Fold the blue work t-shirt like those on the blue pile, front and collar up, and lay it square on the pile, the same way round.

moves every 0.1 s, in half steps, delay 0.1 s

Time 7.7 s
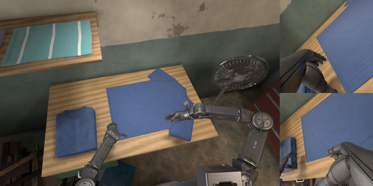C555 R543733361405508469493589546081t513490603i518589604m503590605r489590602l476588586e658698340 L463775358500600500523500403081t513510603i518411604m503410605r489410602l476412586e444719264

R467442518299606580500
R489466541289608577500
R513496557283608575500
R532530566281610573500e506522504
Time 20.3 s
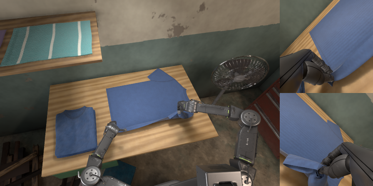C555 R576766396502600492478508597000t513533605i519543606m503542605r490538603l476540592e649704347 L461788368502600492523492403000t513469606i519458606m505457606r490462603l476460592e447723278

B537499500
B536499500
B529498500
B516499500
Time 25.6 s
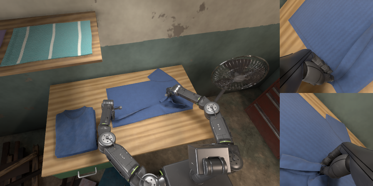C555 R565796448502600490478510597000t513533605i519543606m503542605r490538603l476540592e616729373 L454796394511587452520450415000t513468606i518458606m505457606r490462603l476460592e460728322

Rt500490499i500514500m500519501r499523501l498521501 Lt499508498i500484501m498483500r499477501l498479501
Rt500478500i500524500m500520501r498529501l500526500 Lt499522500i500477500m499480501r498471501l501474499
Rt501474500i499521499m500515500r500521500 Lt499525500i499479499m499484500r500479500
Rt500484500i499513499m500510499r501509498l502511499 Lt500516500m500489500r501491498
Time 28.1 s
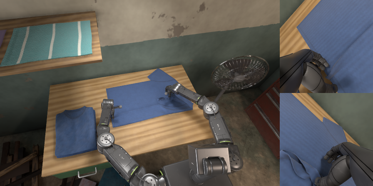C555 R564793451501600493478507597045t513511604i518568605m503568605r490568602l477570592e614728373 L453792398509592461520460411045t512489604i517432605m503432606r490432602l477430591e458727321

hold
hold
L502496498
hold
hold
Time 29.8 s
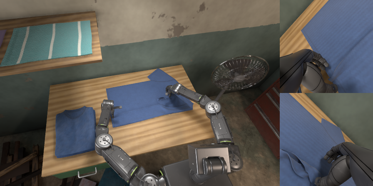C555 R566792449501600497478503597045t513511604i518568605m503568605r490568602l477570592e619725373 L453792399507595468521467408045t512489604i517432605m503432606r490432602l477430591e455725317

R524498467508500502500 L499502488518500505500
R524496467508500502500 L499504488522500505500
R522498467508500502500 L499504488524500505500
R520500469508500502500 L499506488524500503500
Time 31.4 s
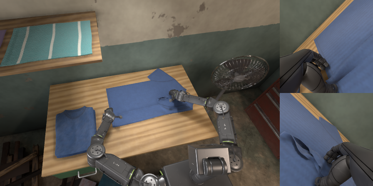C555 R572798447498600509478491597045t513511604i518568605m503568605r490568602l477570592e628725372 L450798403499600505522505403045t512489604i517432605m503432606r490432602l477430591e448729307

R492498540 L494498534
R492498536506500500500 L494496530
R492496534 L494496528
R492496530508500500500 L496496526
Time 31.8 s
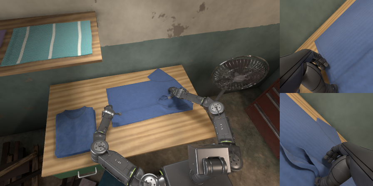C555 R570798454497599511478489597045t513511604i518568605m503568605r490568602l477570592e622728373 L449798408499600505522505403045t512489604i517432605m503432606r490432602l477430591e452730312

R496496528 L495496524
R496496526506500502500 L497496522
R497496524506500502500 L497496520
R495496520506500502500 L497496518
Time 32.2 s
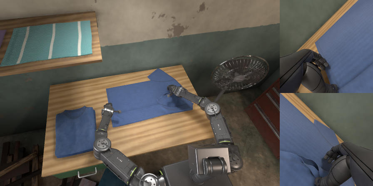C555 R569797459497599513478486596045t513511604i518568605m503568605r490568602l477570592e618730373 L448797412499600505522505403045t512489604i517432605m503432606r490432602l477430591e454731315

R497496516 L497496516
R497496514504500500500 L499496514
R499498512504502500500 L499496510
R500498506
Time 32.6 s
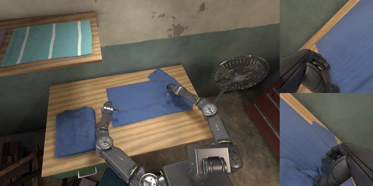C555 R568797463496599516478484596045t513511604i518568605m503568605r490568602l477570592e614733372 L447797415499600505522505403045t512489604i517432605m503432606r490432602l477430591e457732318

hold
hold
L502498498
hold
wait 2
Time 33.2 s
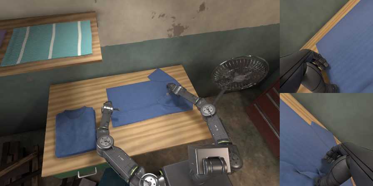C555 R568797463496599517479483596045t513511604i518568605m503568605r490568602l477570592e613734372 L447797416499600505522505403045t512489604i517432605m503432606r490432602l477430591e457732319

R502490496t500506500i500495500m500495500r500495500l500496500 L502490496t500495500i500505500m500505499r500505500l500505500
R500482496498498500500 L502480496
R498472496i500495500l500496500 L502470494t500495500i500505500m500505500
R496466494496498500500t500507499i500497500m500499500r500495500l500494500 L500464492498500500500t501493500m500501500
R492462492496500500500t500501500i500499500m500499500r500499500l500499500 L499462490t500500501m500501500
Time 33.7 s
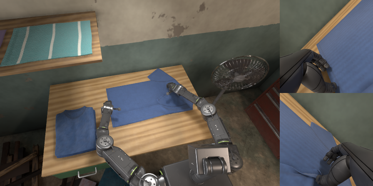C555 R568794463496599516478484596034t513516604i518563605m503563605r490563602l477565592e613732373 L447794415499600505522505403034t513484604i517437605m503437605r490437602l477435591e456730318

R489462487494500498500t500504500i500498500m500499500r500495500l500495500 L497462484496500500500t500496500i500503500m500502500
R479462475490500497500t500498500i500501500r500502500l500501500e494470502 L492464471t500501500i501500500m500501500e485476481
R470466460488500497500t500498500i500501500r500502500e496466502 L485464455496500500500t500501500
R459468441486500497500l500503500e502456500 L476468436
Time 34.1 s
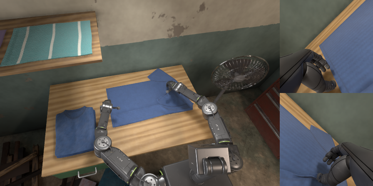C555 R566789462497599513478487597030t513519604i518561605m503562605r490560602l477562592e613729373 L446789413499600504522504403030t513481604i517439605m503439605r490437602l477435591e454728316

R450470425486500497500 L469470422496500500500i500499500
R445476417488498497500 L465476416
R445480415488500497500 L465480414496500498500
R451486421490500497500 L469486422
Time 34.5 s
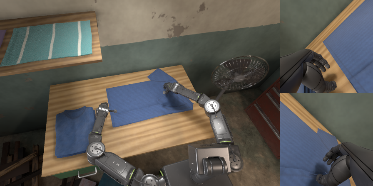C555 R557784450499600505477495597033t513517604i518562605m503562605r490563602l477564592e615720373 L440784401499600502523502403033t513483605i518438605m503438605r490437602l477435591e446723302

R460490433492500498500 L474490434
R475494454 L485494455
R487496475 L493496476498500500500
hold
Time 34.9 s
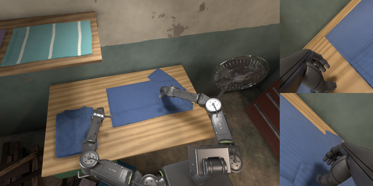C555 R550783440500600501477499597033t513517604i518562605m503562605r490563602l477564592e615717373 L436783391500600501523501403033t513483605i518438605m503438605r490437602l477435591e442723294

hold
hold
hold
B504499500
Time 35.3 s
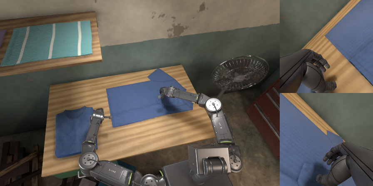C555 R550783439500600501477499597033t513517604i518562605m503562605r490563602l477564592e614717373 L436783390500600500523500403033t513483605i518438605m503438605r490437602l477435591e442723294

B511497500
B520495500
B528493500
B535490500
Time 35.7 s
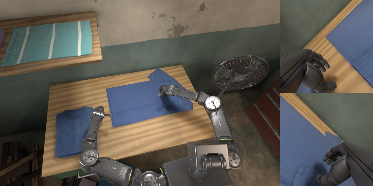C555 R550782447500600501477499597033t513517604i518562605m503562605r490563602l477564592e614717381 L436783398500600501523501403033t513483605i518438605m503438605r490437602l477435591e442723302

B540489499
B545488499
B549487500
B552486500
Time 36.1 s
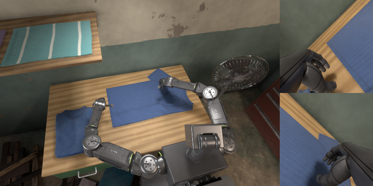C555 R550783467500600501477499597033t513517604i518562605m503562605r490563602l477564592e614717401 L436783418500600501523501403033t513483605i518438605m503438605r490437602l477435591e442723322

B554486500
B554486499
B552486499
B549486500
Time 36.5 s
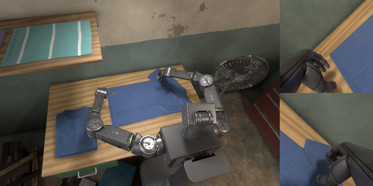C555 R550783492500600501478500597033t513517604i518562605m503562605r490563602l477564592e615717425 L436783443500600500522500403033t513483605i518438605m503438605r490437602l477435591e442723346

B545487500
B540489500
B534491500
B528493500
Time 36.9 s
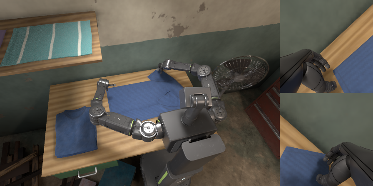C555 R551783510500600501478499597033t513517604i518562605m503562605r490563602l477564592e615717443 L436783461500600500522500403033t513483605i518438605m503438605r490437602l477435591e442723364

B520495500
B512497500
hold
hold
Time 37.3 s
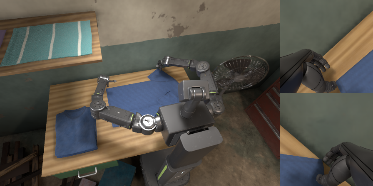C555 R550783516500600501478499597033t513517604i518562605m503562605r490563602l477564592e615716449 L436783467500600500522500403033t513483605i518438605m503438605r490437602l477435591e442723370

hold
hold
hold
hold
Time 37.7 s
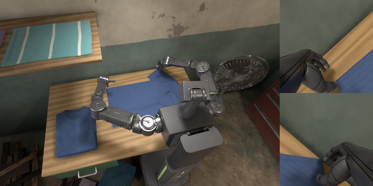C555 R550783516500600501478499597033t513517604i518562605m503562605r490563602l477564592e615717449 L436783467500600500522500403033t513483605i518438605m503438605r490437602l477435591e442723370

hold
hold
hold
hold
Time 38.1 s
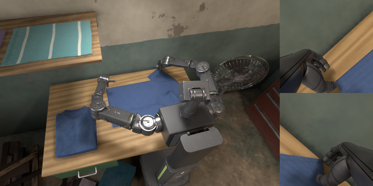C555 R550783516500600501478499597033t513517604i518562605m503562605r490563602l477564592e615717449 L436783467500600500522500403033t513483605i518438605m503438605r490437602l477435591e442723370

R500506504 L502504498
R498512508 L502512498
R493520514 L500522498
R491526519 L498528498
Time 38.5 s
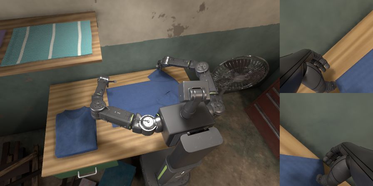C555 R550784517500600501477499597033t513517604i518562605m503562605r490563602l477564592e613718449 L436785467500600500522500403033t513483605i518438605m503438605r490437602l477435591e442723370

R491534521 L498534498
R491538521500500502500 L498538498
R495542518 L500542498
R495542514 L500542498
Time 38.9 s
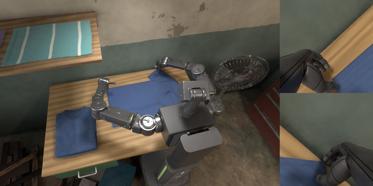C555 R548791521500600500477500597033t513517604i518562605m503562605r490563602l477564592e607725449 L435791467500600500522500403033t513483605i518438605m503438605r490437602l477435591e443726372

R497540510500500500500 L500540496
R498538506 L500534496
R500534502 L502528498
R500526500 L502522498
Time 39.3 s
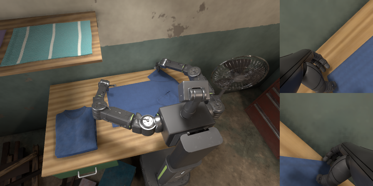C555 R547797523500600500477500597033t513517604i518562605m503562605r490563602l477564592e603730448 L435797467500600500522500403033t513483605i518438605m503438605r490437602l477435591e443728373

R502516498
L502506498
hold
hold
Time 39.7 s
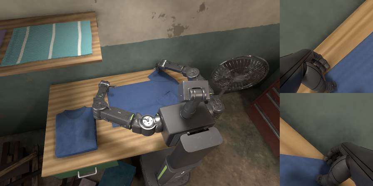C555 R547799523500600500477500597033t513517604i518562605m503562605r490563602l477564592e602732447 L435799467500600500522500403033t513483605i518438605m503438605r490437602l477435591e444729373

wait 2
R504500496
R504502496 L502502498
R504504496 L502504498
R502506496 L504504498
R502506498 L504504498
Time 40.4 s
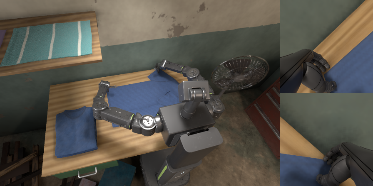C555 R547800523500600500477500597033t513517604i518562605m503562605r490563602l477564592e602732447 L435800467500600500522500403033t513483605i518438605m503438605r490437602l477435591e444730373

L502506498
L502504498
Rm500501501
Rt500500501
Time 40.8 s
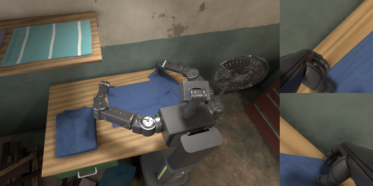C555 R547800523500600500477500597033t513517605i518562605m503562605r490563602l477564592e602733447 L435800467500600500522500403032t512483604i518438605m503438605r490437602l477435591e444730374

Ri500500501 Lt500501500
hold
R502504496
Lt500502500
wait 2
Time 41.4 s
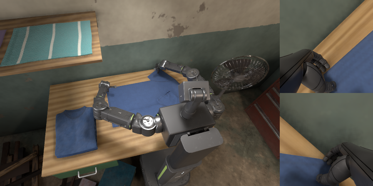C555 R547800523500600500477500597032t513517605i518562606m503562605r490563602l477564592e602733447 L435800467500600500522500403033t512483604i518438605m503438605r490437602l477435591e444730374

hold
Rt500504500i500495500m500497500r500497500l500498500 Lt500499500i500502500m500502500r500502500l500504500
R504504494t500506500i500493500m500495500r500495500l500496500 L502502496t500497500i500504500m500504500r500505500l500506500
R504504492t500507500i500493500m500495500l500496500 L502502494i500504500m500504500l500506500
R505504490t500507500i500492500m500495500r500495500l500496500 L504502492t500497500i500504500m500504500r500505500l500506500
R505504490t500506499i500492499m500495500r500495500l500495500 L504504492t500497500i500504500m500504500r500505500l500505500
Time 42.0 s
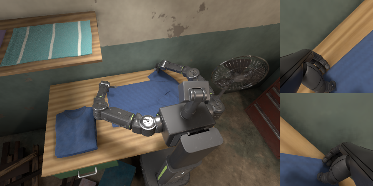C555 R547800522500600500477500597022t513522605i518557606m503557605r490558602l477560592e603732447 L435800466500600500522500403027t512481604i518442605m503442605r490442602l476441591e444730373

R505504490t500507499i500492499m500495500r500495500l500495500 L505504490i500504500m500504500r500505500l501505500
R505504490t500506500i500493500m500495500r500495500l500495500 L503504490t500498501i500504500m500504500r500505500l501505500
R505502490t500505500i500495500m500495500r500495500l500495500 L503504490t500498501i500504500m500504500r500505500l500505500
R505504490t500505500i500494500m500495500r500495500l500494500 L505504490t500498501i500505500m500504500r500505500l500504500
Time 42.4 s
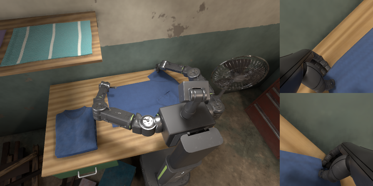C555 R547800521500600500477500597009t512528605i518548606m503551605r490551602l477554592e604731448 L435800465500600500522501403017t512477604i518446605m503447605r490448602l477448591e443730372

R505504490t500507499i500493499m500495500r500495500l500494500 L505504490t500497500i500505500m500504500r500505500l500504500
R505504488i500493499m500495500r500495500l500494500 L505504490t500497500i500505500m500505500r500505500l500505500
R505504488t500506500i500494498m500495500r500495500l500494500 L503504490t500497500i500505500m500505500r500505500
R505504490i500497499m500494500r500495500l500494500 L503504490t500498501i500505500m500505500r500505500l500505500
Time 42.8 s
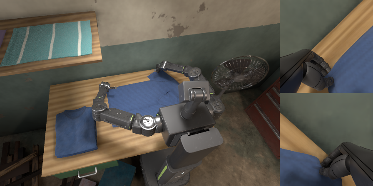C555 R548800520500600500477500597000t512532605i518544606m503545606r489545602l476547592e606730448 L436800464500600501522501403007t512472604i518452605m503453605r490454602l477454592e443729370

R504504492t500502499m500494499r500495500l500494500 Lt500498501i500506500m500505500r500505500l500505500
R504504494t501506498m500498499r500495500 L502504494498500500500t500497501i500506499m500505500r500505500l500505500
Rt502518494i499491497m500496498 Lt500495500i500507498m500506499r500504500
Rt504530488i498485494m501494496 Lt500494500i499503499m500506499
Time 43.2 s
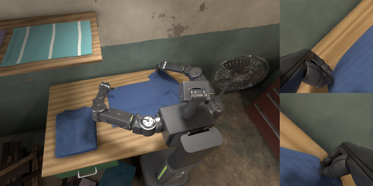C555 R548800519500600500477500597000t512532606i518543606m503542606r489539602l476540592e606730448 L436800463500600500522500403001t513470605i519456606m503456606r489460602l476460592e443729370

Rt505536482i497481491m501491495 Lt501492498i499505498m500504498
L502506498t502480492i498512495m501507496
Rt505535482 L502506498t504470485i497519491m502511494
Lt504467482i497521490m502512494
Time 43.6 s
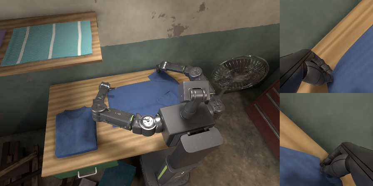C555 R548800519500600500477500597000t512535605i518543606m503543606r489538602l476540592e606730448 L436800463500600500522500403000t513468605i519456606m502458606r489462602l476460592e443729370

hold
Rm501490495
hold
Rt505535482
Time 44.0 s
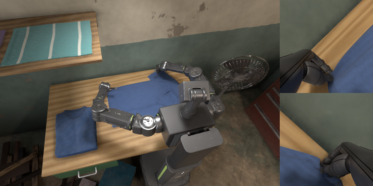C555 R548800519500600500477500597000t511535605i518543606m501543606r489538602l476540592e606730448 L436800463500600500522500403000t513467605i519456606m502460606r489462602l476460592e443729370

hold
R504498496 L502502496
R504490494502500500500m503490495 L502498496502500500500
R505478490 L502492494
R505466484504500502500 L504484492504500500500
R507454478504500502500 L505478488504500502500
